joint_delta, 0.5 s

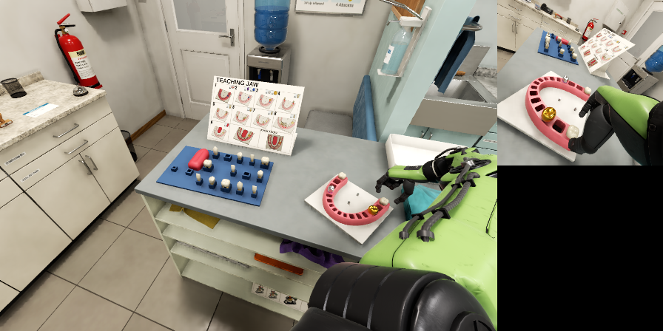R joints -53 80 27 66 84, 173 -736 85, 2 9 -100, 100 -2 1, 29, tips 15 17 124, 15 77 126, 7 43 74, -10 40 66. Torso joints 784. Base. Head -42 42. Camera 112 -57 666, 55 -50 -67, -67 -74 0

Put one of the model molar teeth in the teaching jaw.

R559564555481543499t500501500i500500500m500500500r500500500 B500500500
